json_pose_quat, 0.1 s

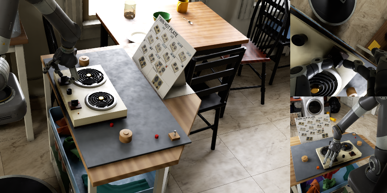R 390 153 956, -8 17 -98, -48 85 19, 22, tips 0 -26 158, 30 96 176, 0 20 161, -30 97 176. Base. Camera -41 -1405 2050, 40 70 -59, 89 -45 8
{"arm": {"position": [0.390, 0.153, 0.956], "rotation": [0.019, 0.253, -0.963, -0.094], "gripper": 0.022, "thumb": [0.000, -0.026, 0.158], "index": [0.030, 0.096, 0.176], "middle": [0.000, 0.020, 0.161], "ring": [-0.030, 0.097, 0.176]}, "base": [0.000, 0.000, 0.000]}

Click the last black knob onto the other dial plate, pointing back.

{"arm": {"position": [0.390, 0.152, 0.960], "rotation": [0.018, 0.253, -0.963, -0.094], "gripper": 0.007, "thumb": [0.000, -0.013, 0.152], "index": [0.030, 0.095, 0.176], "middle": [0.000, 0.001, 0.150], "ring": [-0.030, 0.096, 0.176]}}
